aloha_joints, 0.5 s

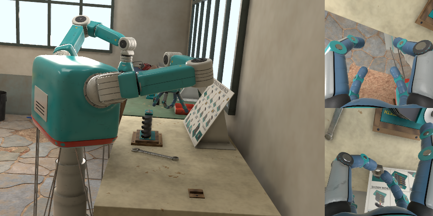R joints 97 44 -73 106 -78 91 -124, 409 -95 176, 0 0 -100, 90 43 0, 13, tips 0 -14 111, 80 0 120, 0 13 111, -87 0 116. L joints 125 76 -107 125 -61 75 9, 354 244 210, -1 0 -100, 58 -81 -1, 64, tips 0 39 123, 38 0 123, 0 -39 123, -39 0 123. Torso joints 425. Base. Camera -468 -1390 549, 53 82 -23, 85 -53 8
[2.177, 1.321, -1.863, 2.182, -1.070, 1.312, 0.159, 0.51, 0.000, 0.039, 0.123, 0.038, 0.000, 0.123, 0.000, -0.039, 0.123, -0.039, 0.000, 0.123, 1.689, 0.773, -1.268, 1.842, -1.356, 1.581, -2.167, 0.10, 0.000, -0.014, 0.111, 0.080, 0.000, 0.120, 0.000, 0.013, 0.111, -0.087, 0.000, 0.116, 0.425, 0.000, 0.000, 0.000]

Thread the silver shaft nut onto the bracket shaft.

[2.177, 1.321, -1.863, 2.182, -1.070, 1.312, 0.159, 0.51, 0.000, 0.038, 0.123, 0.039, 0.000, 0.123, 0.000, -0.039, 0.123, -0.039, 0.000, 0.123, 1.737, 0.488, -1.254, 1.714, -1.390, 1.579, -2.413, 0.00, 0.000, -0.010, 0.109, 0.080, 0.000, 0.120, 0.000, 0.007, 0.108, -0.087, 0.000, 0.116, 0.425, 0.000, 0.000, -0.001]
